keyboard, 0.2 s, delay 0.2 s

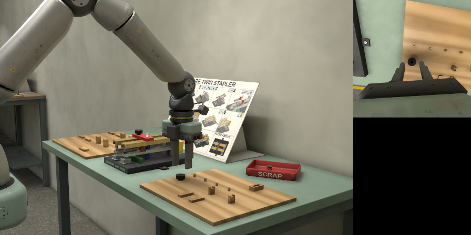R 14 314 1150, 0 100 0, 74 0 -68, 39. Base. Camera 373, 0 16 99, 100 0 0

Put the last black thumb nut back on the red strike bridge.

> a3 f10 s2
